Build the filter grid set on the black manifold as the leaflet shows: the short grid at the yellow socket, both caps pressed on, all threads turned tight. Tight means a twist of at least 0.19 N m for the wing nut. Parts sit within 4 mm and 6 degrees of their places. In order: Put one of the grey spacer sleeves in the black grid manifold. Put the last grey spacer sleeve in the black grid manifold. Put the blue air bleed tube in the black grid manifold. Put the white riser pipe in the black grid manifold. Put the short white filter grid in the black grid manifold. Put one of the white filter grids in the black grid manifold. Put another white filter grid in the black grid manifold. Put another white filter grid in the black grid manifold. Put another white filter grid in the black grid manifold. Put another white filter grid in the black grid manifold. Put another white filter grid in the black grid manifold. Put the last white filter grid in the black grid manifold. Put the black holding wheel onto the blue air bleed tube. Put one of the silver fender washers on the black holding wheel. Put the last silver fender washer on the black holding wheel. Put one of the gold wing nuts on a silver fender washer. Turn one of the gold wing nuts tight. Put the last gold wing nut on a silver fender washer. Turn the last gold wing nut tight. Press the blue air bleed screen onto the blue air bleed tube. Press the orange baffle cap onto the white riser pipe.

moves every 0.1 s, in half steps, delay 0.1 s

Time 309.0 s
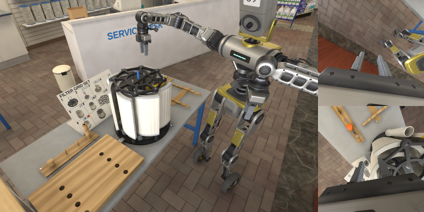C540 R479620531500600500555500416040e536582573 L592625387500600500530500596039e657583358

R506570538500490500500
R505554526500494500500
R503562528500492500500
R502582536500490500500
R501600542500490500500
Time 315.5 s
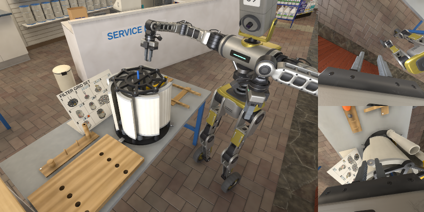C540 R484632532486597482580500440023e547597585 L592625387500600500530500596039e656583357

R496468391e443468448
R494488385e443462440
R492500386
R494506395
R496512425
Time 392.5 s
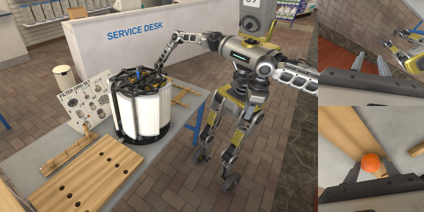C540 R493725585482598490547500412066e539610577 L592625387500600500530500596039e656584358

R500500500500500500460
R500500500500500500490
R500500500500500500490
R500500500500500500490
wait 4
R500472500
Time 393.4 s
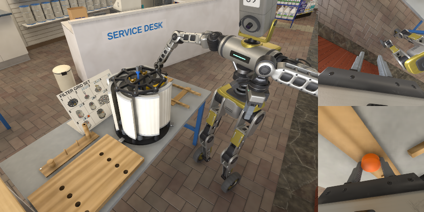C540 R493725585482598490547500412050e539610577 L592625387500600500530500596039e656584357

R502446499
R508438487
R510440473499498498500e555470544
R511438464499496498500e551470534 Le501496502
R516428448500496500500e551464532 Le501498502
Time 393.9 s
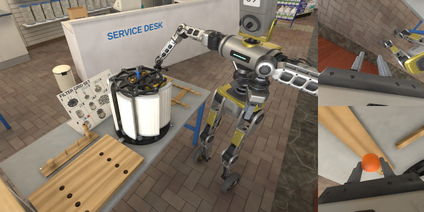C540 R494710581482598489548499412050e549602586 L592625387500600500530500596039e656583357

R522410429503494500500e557462530
R521404422501494502500e552466523
R523412418498494501500e546478518
R523414418499494498500
R523412418499494498500
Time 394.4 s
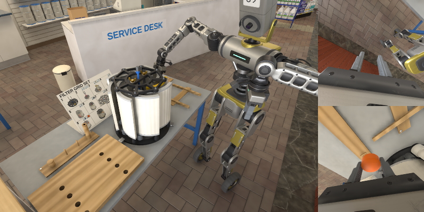C540 R500689563482598490552501415050e563593593 L592625387500600500530500596039e656583358

R526414415499494498500
R526414415499494498500
R525416416499494498500
R525418414499492498500
R526420411499492498500
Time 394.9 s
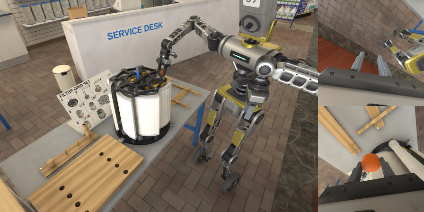C540 R507665541482598489556501417050e567590594 L592625387500600500530500596039e656583358

R526424411499494498500
R523440418499494498500
R519456428
R516472438500496500500
R515484446500496500500
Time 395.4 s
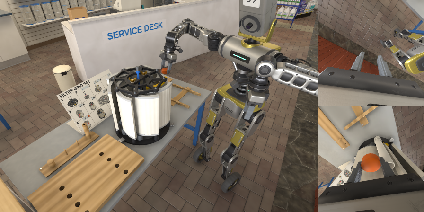C540 R514645516484598488561500421050e554595589 L592625387500600500530500596039e656583358

R510496450498496501500
R509502456
R507502472499498498500
hold
hold
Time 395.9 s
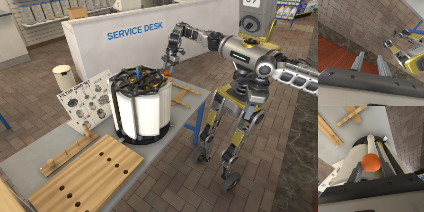C540 R516644506484598487563500422050e543598582 L592625387500600500530500596039e656583358

hold
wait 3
R499502498
R496502495
R494502492
R494504492
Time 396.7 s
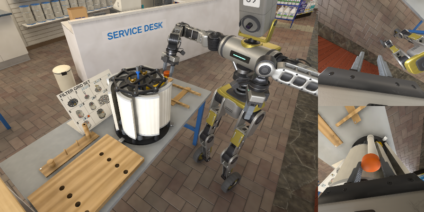C540 R516645505484598487563500423050e543598582 L592625387500600500530500596039e656583358

R495504494
R495502494
R494502492
R494504492503500500500
R494504492
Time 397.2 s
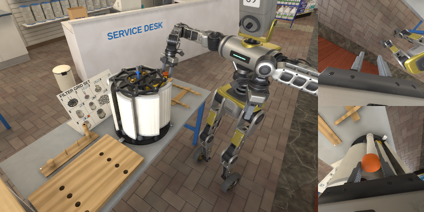C540 R514646503484598487563500423050e541599580 L592625387500600500530500596039e656583358

R494502492
R495502494
R495504494
R494504492e492496496
R494502492
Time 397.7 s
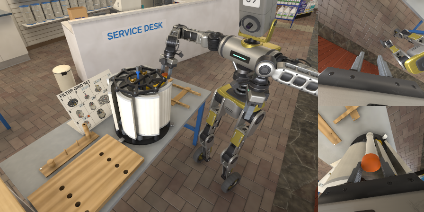C540 R513647501484598488563501423050e538600578 L592625387500600500530500596039e656583358

R495504494
R499510498
R500510500
R500510500
R500510500
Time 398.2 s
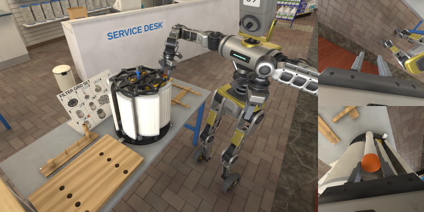C540 R512648500484598488563501423050e537600577 L592625387500600500530500596039e657583358

R500510500
R500512500
R500512500
R500510500
R500510500
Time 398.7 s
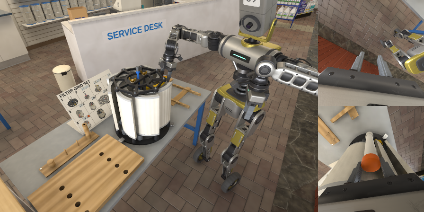C540 R512651500484598488563501423050e537601577 L592625387500600500530500596039e657583358

R500512500
R501516502
R501520502
R498524501
R498502501
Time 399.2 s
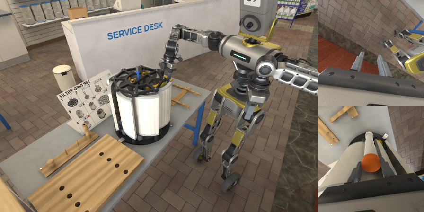C540 R512652500483598487563501423050e537601577 L592625387500600500530500596039e657583358

hold
R499500498500500500500
hold
hold
R498500501
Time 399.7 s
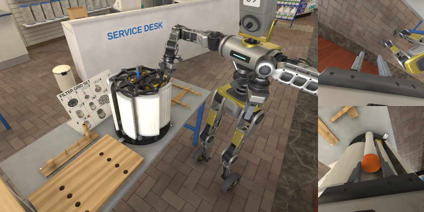C540 R512653500484598488563501422050e537601577 L592625387500600500530500596039e657583358

hold
R500500500
R502500499502500499510
hold
R500500500500500500500
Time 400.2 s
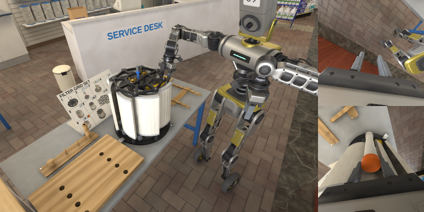C540 R512653500484598488563501422054e537601577 L592625387500600500530500596039e657583358

hold
R501494502
R504478502
R507462510
R510454523
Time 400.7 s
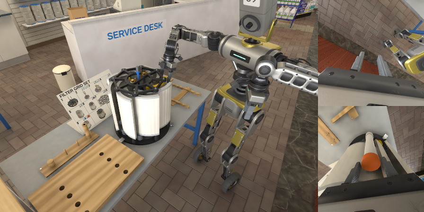C540 R512650500484598488563501423060e537601577 L592625387500600500530500596039e657583358

R514454539
R520454563
R523458580
R522460583
R519464576
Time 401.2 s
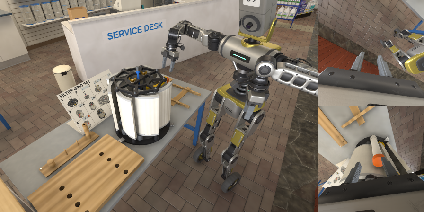C540 R517638514484598488563501422060e551595587 L592625387500600500530500596039e657583358

R514474555
R510486533
R504494515
hold
hold
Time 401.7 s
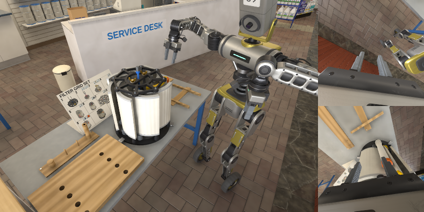C540 R520632527484598488563501423060e566592594 L592625387500600500530500596039e657583358

hold
R500500500
hold
hold
hold
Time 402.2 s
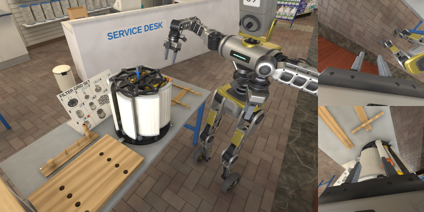C540 R520632527484598488563501422060e565592594 L592625387500600500530500596039e657583358

hold
hold
hold
hold
hold
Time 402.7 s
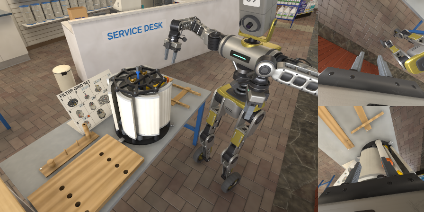C540 R520632527484598488563501422060e565592594 L592625387500600500530500596039e657583358

done
